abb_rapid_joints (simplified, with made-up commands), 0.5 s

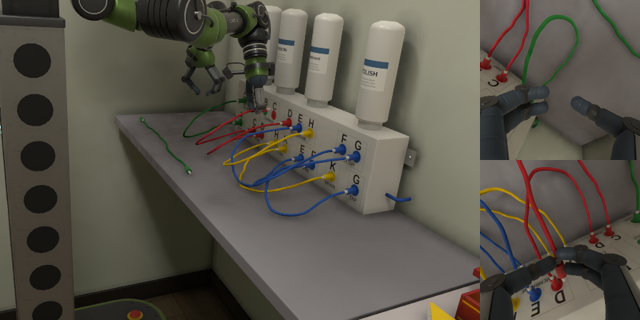R joints -36 2 92 -24 -111 -39, 427 -17 144, 21 16 -96, 27 94 22, 3, tips 0 -13 128, 12 4 131, -12 11 131. L joints -5 -10 102 -29 -109 -52, 386 239 132, 15 -4 -99, -59 80 -13, 27, tips 0 23 130, 12 -21 130, -12 -21 131. Torso joints 821. Base. Camera -188 -1060 436, 46 82 -34, 89 -46 9
T_ROB_R: MoveAbsJ [-36.3,2.0,91.8,-23.7,-110.6,-38.7], v10, fine, tool0;
T_ROB_R: g_MoveTo 3.2;
T_ROB_R: Set_thumb [0.0,-12.9,128.4];
T_ROB_R: Set_index [11.5,3.5,130.8];
T_ROB_R: Set_middle [-11.5,11.4,130.5];
T_ROB_L: MoveAbsJ [-5.2,-10.3,102.2,-28.9,-109.2,-51.8], v10, fine, tool0;
T_ROB_L: g_MoveTo 26.8;
T_ROB_L: Set_thumb [0.0,22.5,129.9];
T_ROB_L: Set_index [11.5,-21.4,130.4];
T_ROB_L: Set_middle [-11.5,-21.3,130.6];
Set_torso [821.4];
Set_base [0.0,0.0,0.0];

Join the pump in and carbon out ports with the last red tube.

T_ROB_R: MoveAbsJ [-42.3,15.5,69.3,-30.1,-110.1,-41.1], v200, fine, tool0;
T_ROB_R: g_MoveTo 0.0;
T_ROB_R: Set_thumb [0.0,-7.7,126.1];
T_ROB_R: Set_index [11.5,-1.5,127.3];
T_ROB_R: Set_middle [-11.5,6.4,127.7];
T_ROB_L: MoveAbsJ [2.8,-11.8,96.8,-28.4,-108.0,-44.6], v150, fine, tool0;
T_ROB_L: g_MoveTo 27.5;
T_ROB_L: Set_thumb [0.0,22.6,129.3];
T_ROB_L: Set_index [11.5,-21.8,130.3];
T_ROB_L: Set_middle [-11.5,-21.6,130.0];
Set_base [-0.1,0.0,0.0];
